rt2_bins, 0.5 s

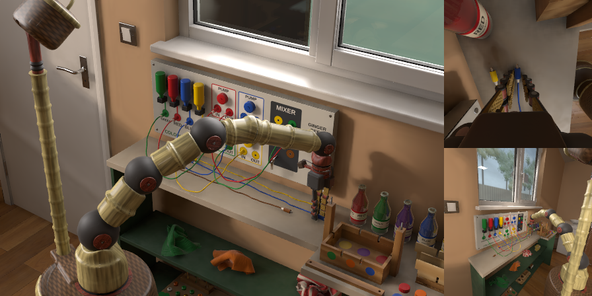R 776 -164 20, 1 0 -100, -96 -26 0, 19. Base. Camera -512 -1530 1346, 47 73 -50, 84 -54 0

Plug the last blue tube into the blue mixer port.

0 128 128 128 128 128 128 233 128 128 128
